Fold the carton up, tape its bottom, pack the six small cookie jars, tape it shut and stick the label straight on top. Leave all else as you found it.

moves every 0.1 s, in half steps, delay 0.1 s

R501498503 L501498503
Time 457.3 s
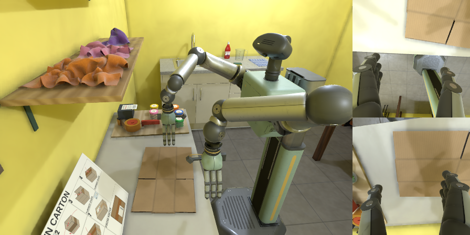C531 R483660477501600500506500400126t500425645i523574647m500574647r477574647e522567537 L527657392501600500494500600126t500576645i523426647m500426647r477426647e587555356

B501502505
B503506519
B506512537
B508517551
B509521561
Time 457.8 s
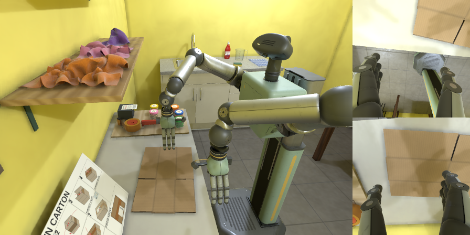C531 R482660463501600500514500401126t500425645i523574647m500574647r477574647e518567529 L533656382501600500486500599126t500576645i523426647m500426647r477426647e592555352

B509521562
B508520558
B507516550
B505511534
B502505516
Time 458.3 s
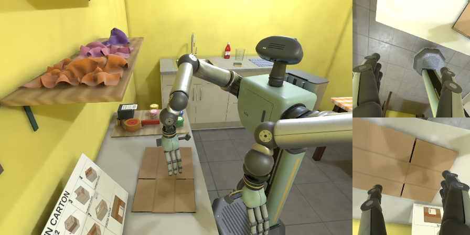C531 R487660422501600501534501406126t500425645i523574647m500574647r477574647e508567494 L554657353501600501466499594126t500576645i523426647m500426647r477426647e619556338

R499500508
hold
hold
hold
hold
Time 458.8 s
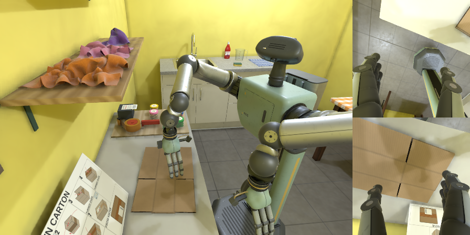C531 R487660421501600501535500406126t500425645i523574647m500574647r477574647e507567490 L555656353501600500465500594126t500576645i523426647m500426647r477426647e622555337

hold
hold
hold
R499498535497468501500t500502500i500498500m500498500r500498500
R498500566495436503500t500506500i500494500m500494500r500494500
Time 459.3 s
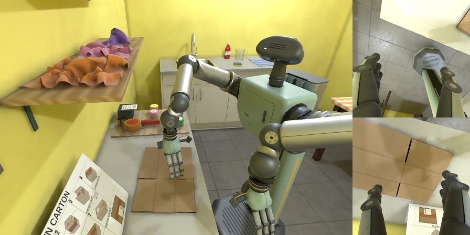C531 R487660421501600501539500408126t500425645i523574647m500574647r477574647e507567489 L555657352501600500464500593126t500576645i523426647m500426647r477426647e623555336

R497500581495426503500t500509500i500491500m500491500r500491500
R496500583495426503500t500511500i500490500m500490500r500490500
R497500581494426504500t500510500i500490500m500490500r500490500e501478582
R496500577494428504500t500508500i500489500m500489500r500489500e507480578
R496500577494426504500t500506499i500489499m500489499r500489499e509486576
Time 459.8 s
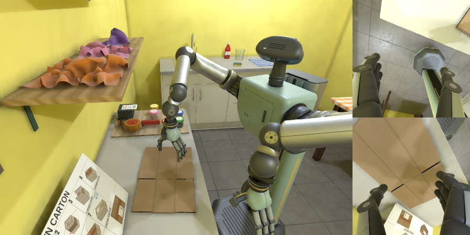C531 R486660442498600495589499454104t500438646i523560647m500560647r477560647e505562512 L555657353501600500464500593126t500576645i523426647m500426647r477426647e623555336

R497502575494426506500t500506499i500489499m500489499r500489499e503502581
R498506573495426509500t500506500i500490500m500490500r500490500e500514584
R496508570494426511500t500507499i500489500m500489500r500489500e500526586
R498510566491426514500t500509499i500494500m500494500r500494500e503534589
R499512563491426516500t500510500i500495500m500495500r500495500e504546592
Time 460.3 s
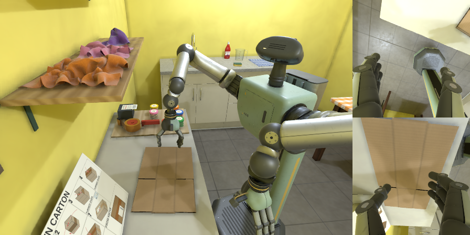C531 R484662461497599487597506522079t500446645i523544646m500544646r477544646e506563535 L555657353501600500464500593126t500576645i523426647m500426647r477426647e623556336

R497514562493426517500t500510500i500495500m500495500r500495500e509546589
R496514560491426516500t500510500i500496500m500496500r500496500e516552587
R498514560490426518500t500506500i500495500m500495500r500495500e524550583
R498514560490428518500t500499500i500499500m500499500r500499500e529552581
R496514560490428518500t500501500e531554573 L502498501
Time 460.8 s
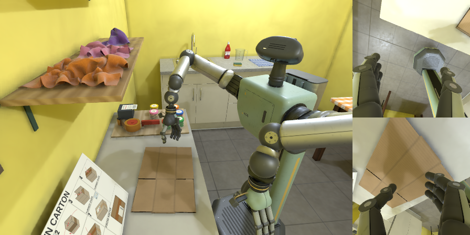C531 R483666477495597475559523578062t500458645i523538646m500538646r477538646e511576560 L555656353501600500464500593126t500576645i523426647m500426647r477426647e623556336

R496520558493430517500t500506500i500498500m500498500r500498500e530550562
R496534551493434517500t500517497i500492499m500492499r500492499e526554550
R497542543493444515500t500502500i500501500m500501500r500501500
R500528527495468509500
R501508509
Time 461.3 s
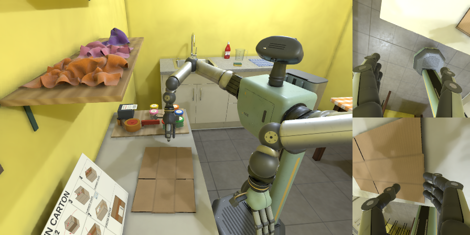C531 R482674491499594466503534594052t500465644i523535646m500535646r477535646e519590577 L555656353501600500464500593126t500576645i523426647m500426647r477426647e622556336

R503498499500498500500m500502500r500502500
R503498499
hold
hold
R502498501
L504498501
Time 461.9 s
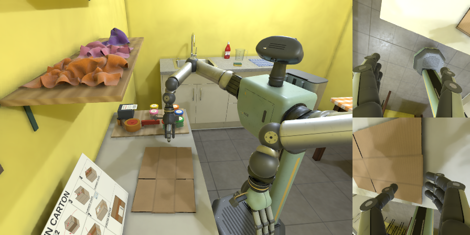C531 R482675491500594465501535594059t500461645i523538646m500538646r477538646e520591578 L555657353501600500464500593126t500576645i523426647m500426647r477426647e622556336

R504496499
L504498501
hold
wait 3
L503498497502498501500
L504496495501496503500
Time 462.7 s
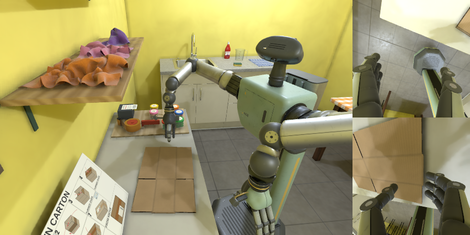C531 R482675491500594465501535594059t500461645i523538646m500538646r477538646e520591578 L555656353501600500464500593126t500576645i523426647m500426647r477426647e623556336

R502498501 L503496490503494503500
L504496487505492504500e516508495
L504496482507490504500e523510495
L502496480508488507500e528514492
L504496476512484508500e533520490
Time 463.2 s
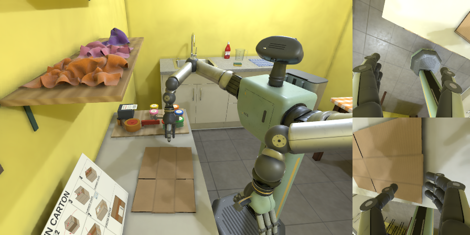C531 R482675491500594465501535594059t500461645i523538646m500538646r477538646e520591578 L556656350498600505458495591126t500576645i523426647m500426647r477426647e628558335

L506498475514484509500e537526489
L506500475515482511500e540534488
L504500476517482512500e540536488
L501502477519482512500e538540487
L500508479521482513500e536550486
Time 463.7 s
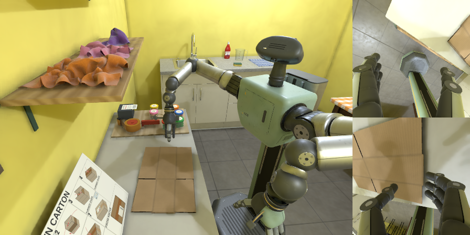C531 R482674491500594465501535594059t500461645i523538646m500538646r477538646e520591578 L556655344488598516447480582126t500576645i523426647m500426647r477426647e639566332

L498512480525482514500e536558486
L494516486527484513500e530564484
L490520493527486513500
L484524499529488515500
L477526507531490516500e511578487
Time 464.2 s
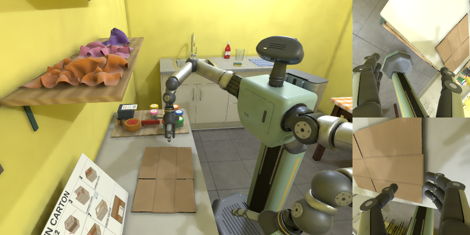C531 R482674491500594465501535594059t500461645i523538646m500538646r477538646e520591578 L554659339472590535439456565126t500576645i523426647m500426647r477426647e649583328

L470526516531494514500e497586484
L460530525531496514500e483590486
L454532532529500514500
L447530542529504514500e461584490
L442530551528508511500e447578494
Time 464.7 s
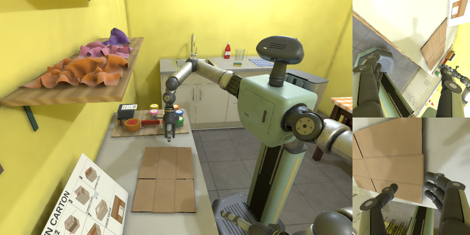C531 R482674491500594465501535594059t500461645i523538646m500538646r477538646e520591578 L543667344457569558444429543126t500576645i523426647m500426647r477426647e647605324

L437522560525510512500e437570492
L434522569524514510500e427560498
L432520575520516509500e416550498
L431512577514520509500e409536502
L434510580510522507500e403526507
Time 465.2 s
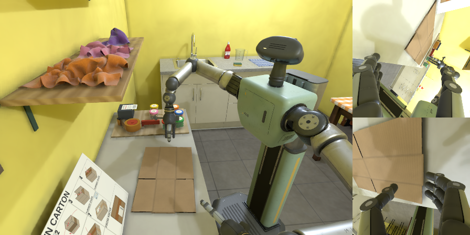C531 R482675491500594465501535594059t500461645i523538646m500538646r477538646e520591578 L525673361460548578456415530126t500576645i523426647m500426647r477426647e629623323

L437504579508522507500e400514510
L441500580504524506500e398504516
L446498577499524504500e398488518
L448496571494524504500e398478522
L453494561492522506500e407466523
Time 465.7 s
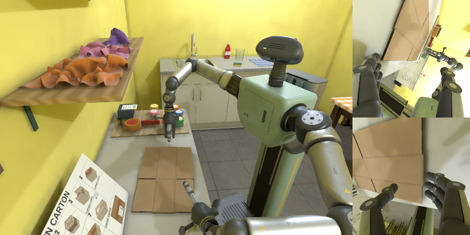C531 R482675491500594466501534594059t500461645i523538646m500538646r477538646e520591579 L508675383476541588467411533126t500576645i523426647m500426647r477426647e602625325

L458492554488522505500e411458528
L463490545484520503500e413452529
L464490535482520505500e423448538
L467488525479518506500e430442536
L470486516479516506500e440440537
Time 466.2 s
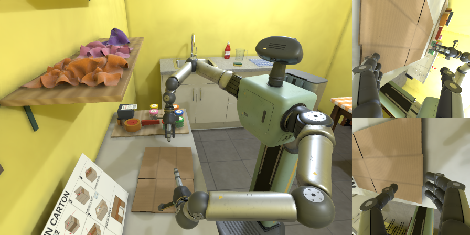C531 R482675491500594465501535594059t500461645i523538646m500538646r477538646e520591579 L496674396492551586479415549126t500576645i523426647m500426647r477426647e579614333

L473484506479514506500e446442537
L473482500477514505500e448444544
L475480494477512505500e456444538
L476478490479508506500e468448536
L477476486479508506500e469450536
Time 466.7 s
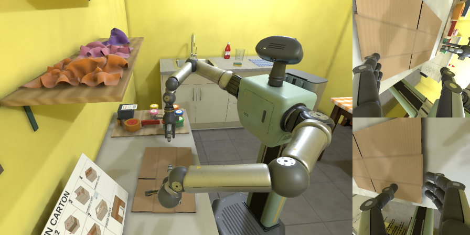C531 R482675491500594465501535594059t500461645i523538646m500538646r477538646e520591579 L488670397501567574491426567126t500576645i523426647m500426647r477426647e565598343

L482478484482506505500e474458536
L484478484484506505500e479464531
L486478485486504504500e482468530
L489480488488504505500
L491482489491502503500
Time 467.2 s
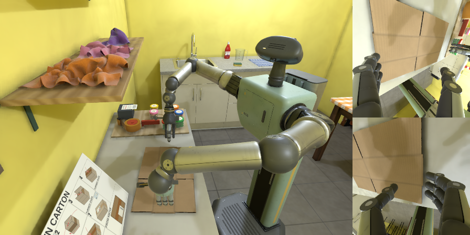C531 R482675491500594465501535594059t500461645i523538646m500538646r477538646e520591579 L483665393501578563499437578126t500576645i523426647m500426647r477426647e560586350

L496488492493502502500
L499494496
L501498498497500501500
L503498499
hold
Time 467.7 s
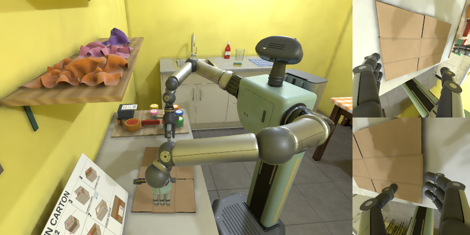C531 R482675491500594465501535594059t500461645i523538646m500538646r477538646e520591579 L480662391501582557501443582126t500576645i523426647m500426647r477426647e559583353

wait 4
L505500497
hold
hold
hold
L502518501
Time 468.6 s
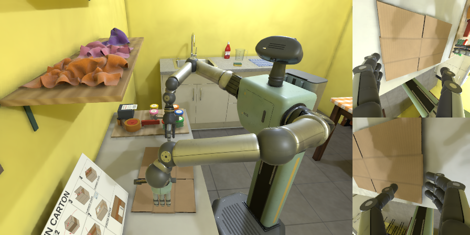C531 R482675491500594465501535594059t500461645i523538646m500538646r477538646e520591579 L481662391501582557501443582126t500576645i523426647m500426647r477426647e559583353

L502536501
L503528499503500499500
L503508499
hold
hold
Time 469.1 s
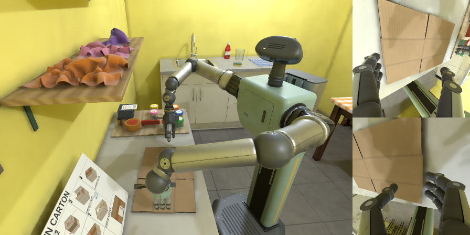C531 R482675491500594465501535594059t500461645i523538646m500538646r477538646e520591579 L480668391501581558501442581126t500576645i523426647m500426647r477426647e558586353

R502502501 L504502499
R503516499e496516494 L503516499e497518503
R503532499e496534494 L503532499e496534505
R503538499e495542496 L502540501e496544505
R500534500e497538497 L502536501e497540503
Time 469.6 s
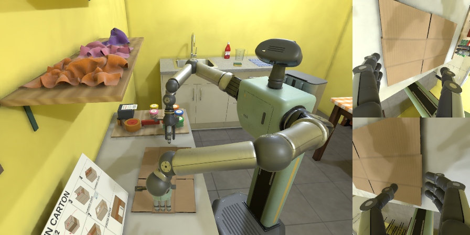C531 R482679491500594465501535594059t500461645i523538646m500538646r477538646e520595579 L481672391501581558501442581126t500576645i523426647m500426647r477426647e558589353

R502524501e497526497 L504524499e497530503
Re497512497 L504508499
hold
hold
hold
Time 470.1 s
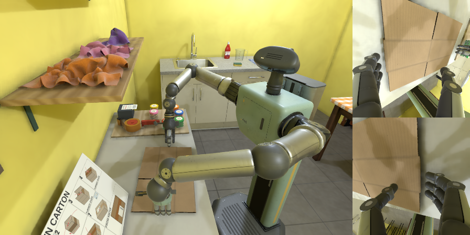C531 R482684491500594465501535594059t500461645i523538646m500538646r477538646e520601579 L481677391501581558501442581126t500576645i523426647m500426647r477426647e558595352

R503500499
R497506495502500501500 L500508506
R490512491 L499520516
R492522491 L501530517
R497530495 L503532511
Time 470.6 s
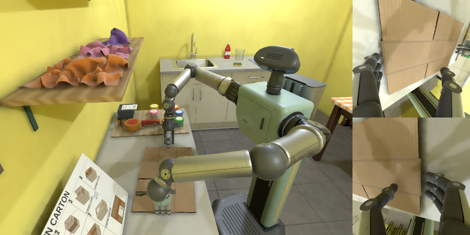C531 R480686490500594466501534594059t500461645i523538646m500538646r477538646e518600577 L480681393501581558501442581126t500576645i523426647m500426647r477426647e558597353

R501524498 L503522505
R503510499 L503510503
R503504497 L504508501
hold
L504506499
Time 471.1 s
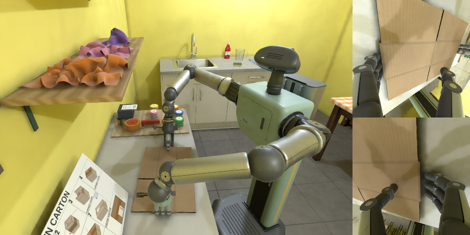C531 R480690490499594466501534594059t500461645i523538646m500538646r477538646e517602576 L480684394501582557501443582126t500576645i523426647m500426647r477426647e557599354

Rm500501501r500501501
hold
Ri500501501
hold
R503504499
hold
Rr500502501
Li500499500m500499500r500499500
Rm500502500 Le497520497
Le494532500
Le492538499
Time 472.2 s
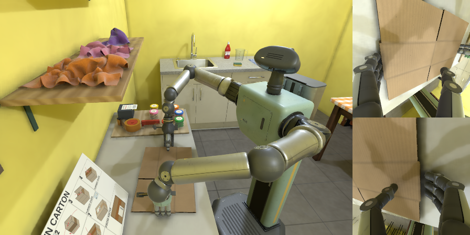C531 R480690490500594467501533594059t500461645i523538647m500537647r477537647e516602575 L480684394501582557501443582126t500576645i523426647m500426647r477426647e556600353

Rr500503500 Le491538501
Ri500502500 Li500499499m500499499e491538503
Rm500502500 Lr500499499e489540507
Le489540509
Le490538511
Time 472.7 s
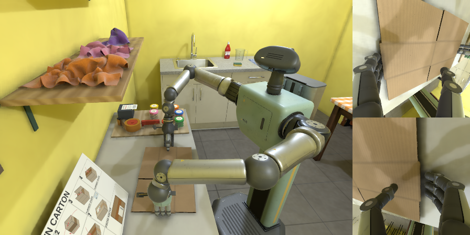C531 R480690490499594467501533594059t500461645i523538647m500538646r477538646e516602575 L480684394501582557501443582126t500576645i523426647m500426647r477427647e555608354

R503500490m500502501 L506506508
R505496478 L507504519
R505496472496500501500 L507504519504500499500r500499500
R505496472i500499500r500499500
R504498468m500499500 L506504506i500501501m500501501r500501501e499500497
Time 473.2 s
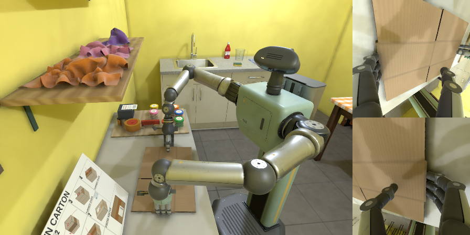C531 R480690486499594466501534594062t500461645i523540647m500541647r477541647e515601574 L480684396501582557501443582126t500576645i523424646m500424646r477424645e554612354

R503498463498498499500i500495500m500496500r500495500 L506506508i500503501r500503501e502494501
R501494463i500493500m500493500r500493500 Li500505502m500505502r500505502
R501490465i500490500m500490500r500490500 Li500508504m500508504r500508504
R501482471i500487500m500488500r500487500 Li500511505m500511505r500511505
R500470479i500485499m500485499r500485499 L505504516i500514506m500514506r500514506
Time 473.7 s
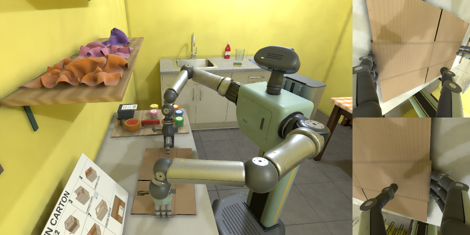C531 R480689481500595467501532595069t500461645i523547647m500547647r477547647e512599569 L480684396500584555500445584126t500576645i523418643m500417643r477417642e555610354

R501464484i500483499m500484499r500483499 L505502516515502500500i500516507m500517507r500517507
R501464484i500481499m500482499r500481499 L506500513521502500500i500518507m500518507r500518507e501510496
R502458482i500481499m500482499r500481499 L505498510530502499500i500519508m500520508r500520508e501510496
R502448482i500481499m500482499r500481499e503480497 L506496508534502498500i500520508m500521508r500521508e499514497
R501444484i500481498m500482498r500481498 L506496508538502500500i500521508m500522508r500522508e501518498
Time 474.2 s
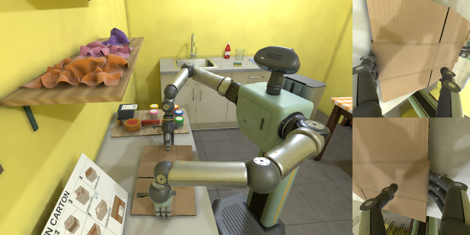C531 R480683481500595468502532595065t500461645i523544647m500544647r477544647e513597569 L480683394500581558500442581126t500576645i523419643m500418643r477418643e556609352

R501446484i500483498m500483498r500483498 L506496508540502500500i500521507m500522507r500522508e499522497
R502448480i500485498r500485498 L506496508540502500500i500521506m500522507r500522507e498528499
R501448477 L506496508540502500500r500521507e497534501
R500446466i500490499m500491499r500490499 L503496505544502500500i500517505m500518505e495540503
R502446454i500493500m500493500r500492500 L502492501549502499500
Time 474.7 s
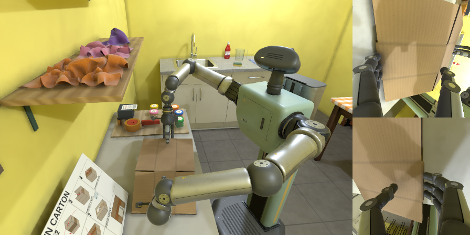C531 R480667479500594467501533594054t500461645i523532646m500533646r477533646e514590569 L480681390500564577500423564126t500576645i523429647m500428647r477427647e557611351

R504452449487498500500i500496500m500496500r500495500 L504492499546502500500i500511504m500513504r500515504e493554508
R501460456477500501500i500499501m500502501r500500501 L503496490537500501500i500503501m500503501r500508502e499552504
R503470463466500502500i500501500m500503501r500502500 L504492489531500502500i500498500m500497500r500503501e498546506
R504482468460500500500i500503500m500505501r500504500 L506492489527500500500i500494498m500492498r500499499e497544510
R504492468456500500500t500501500i500504500m500506500r500505500 L506496489523500499500i500489497m500489497r500496499e494542511
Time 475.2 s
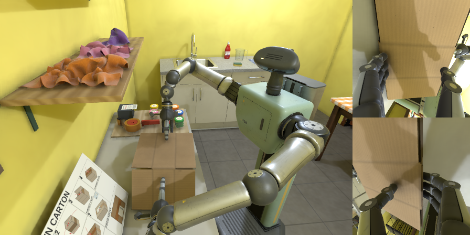C531 R480655467499588453501547588053t500460645i523529646m500530646r477530646e515590569 L480679387501536593500407536119t500576645i523439651m500439651r477439651e556620352

R502498467456500500500i500504500m500506500r500505500 L502498488521500498500i500489496m500490496r500494498e493544517
R503500470456500500500i500504500r500504500 L501498490523500501500r500493498e488548524
R503500472456500500500r500503500 L502500488521500500500r500492497e490550526
R504502476456500500500i500502501m500501500 L501498490519498500500r500492497e488546530
R503504478456500500500r500501501 L503498490516498501500m500499500r500492497e487544534
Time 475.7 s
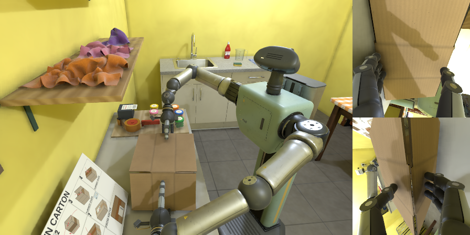C531 R480654459499562422501578562060t500460645i523537646m500538647r477537646e521604581 L480677384501517599500401517126t500575645i523427647m500427647r477433649e555631355

R502508480456500500500i500501501r500501501 L502496492518500502500r500494498e483550545
R502510482456500500500 L504498493517500499500r500495498e483556553
R503514484456500500500 L508500494515500499500e495558542
R504518487456502500500 L508498494513496500500e509552518
R503512490470502501500 L507496498508494501500r500499500e512532502
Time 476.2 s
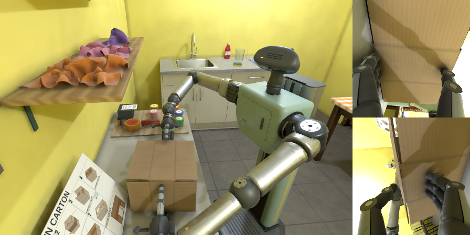C531 R480656453500527404501596527060t500460645i523538647m500538647r477539647e524614584 L479677381501503600499400503126t500576645i523425646m500425646r477424646e553643365

R505504491487500502500r500501500 Lr500502501
L504494506m500502500
Li500501501m500502501r500503501
Rr500503501 Lt500499501m500502501
Ri500500499 Lr500503501
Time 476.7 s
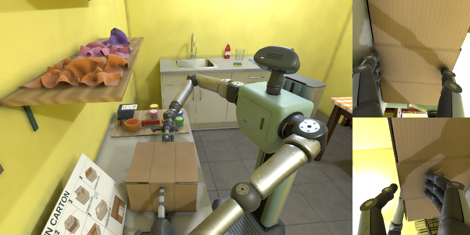C531 R480658453499514401500599514060t500460645i523538647m500538647r477536646e523618584 L480677379498499600499400499126t500576645i523425646m500425646r477424646e554647365

L503476511500504500500t500498501r500503502e501492490
R502496492r500504501 L501448515i500501500m500502501r500503502e524484453
R502494492 L503428518r500504502e538472428
L505412523502502501500e540456427
R504496493r500504501 L503402528t500497501i500501500m500502501r500504501e534448440
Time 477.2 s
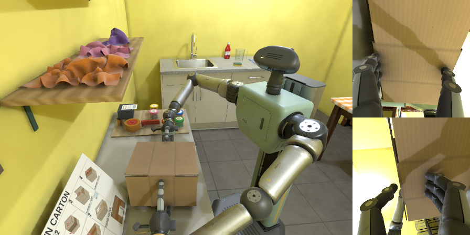C531 R480658453499514401500599514061t500460645i523538646m500539647r477538646e524618584 L480666381500499600499400499126t500577644i523426647m500426647r477425647e560644355

Rm500498500 L502398539
R501496496 L502400545t500496501
Rr500503501 L502402551m500501500
Rm500498500 L504412554
R503500497 L503468522t500497501i500499500r500501500
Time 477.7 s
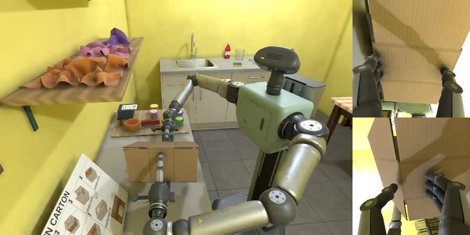C531 R480657453499514401500599514060t500460645i523538646m500538647r477540647e524618584 L480640391501499600499400499126t500575645i523427647m500427647r477428647e567630342

Rr500501501 L502538475t500498501
Rm500501500 L501582452t500501500r500499500
R501498496r500500501 L502594454m500499499
L505598466t500501500
L504600476r500499499
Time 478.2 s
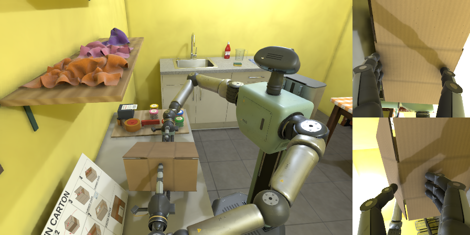C531 R481657452499514401500599514060t500460645i523538646m500538647r477539647e523618584 L480654384501499600499400499126t500576645i523426647m500428647r477428647e565635345

R502498494r500500499 L504586489m500498499r500498499
R502498492 L504572499m500499500e460532565
R503496490 L506562506r500497499e458520571
R503496490 L509548511t500498501e460512567
Rm500499501r500499501 L506522513e476504541
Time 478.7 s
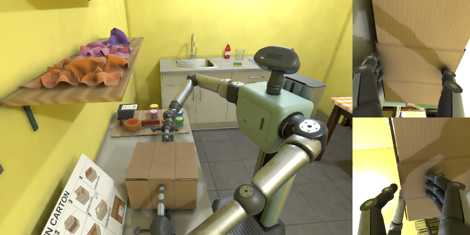C531 R480657452499514401500599514060t500460645i523538646m500539646r477539646e523618584 L480675380500498600499400498126t500578644i523426647m500426646r477426646e556645361

Lt500496502i500501500r500499500
Lt500494503
Lm500501501r500501500
Lt500492504r500502501
R503486490r500499501 L499488508t500491504i500502501e506488489
R503458490496500499500 L498460508m500502501e523462442
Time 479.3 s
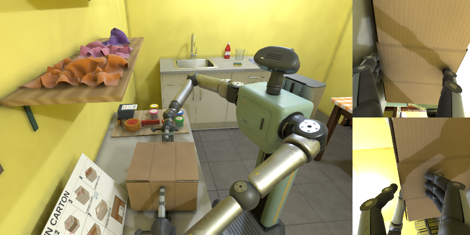C531 R480658452499515401500599515060t500460645i523538646m500538647r477539646e523618584 L480677380500497600499400497126t500580643i523425646m500425646r477425646e553646365

R501432490497500497500m500499500 L500438506496502499500t500490504m500503501r500502501
R499424491497502491500r500497501 L506430508497502491500t500490504r500503501
R494432492497504482500m500498500 L506434508497500482500t500489504i500503501
R488446492499504477500 L503446509497500476500m500504501r500504501
R485458493498504472500r500496500 L503458509497502472500t500489504i500504502
